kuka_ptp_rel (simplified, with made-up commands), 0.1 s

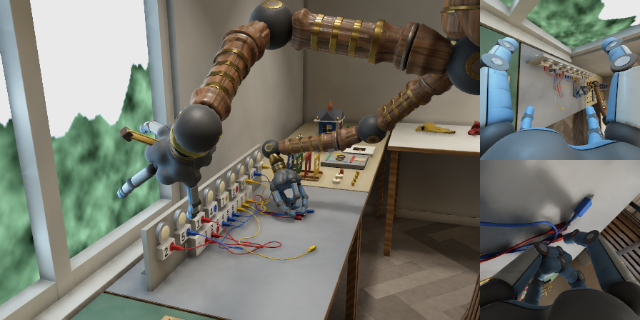R joints 42 45 -63 51 67 -109 -137, 616 -326 32, -50 40 -76, -60 47 64, 0, tips 0 18 151, 22 0 178, 0 -24 110, -23 0 179. L joints -5 103 112 104 -61 -114 57, 704 454 439, 61 -61 -51, 56 -13 82, 195, tips 0 110 179, 110 0 179, 0 -110 179, -110 0 179. Torso joints 424. Base. Camera 186 1275 747, 37 -88 -29, -93 -38 -3

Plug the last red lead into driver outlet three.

R: PTP_REL {A1 -0.31, A2 -0.01, A3 0.03, A4 -0.75, A5 -0.10, A6 0.43, A7 -0.46}
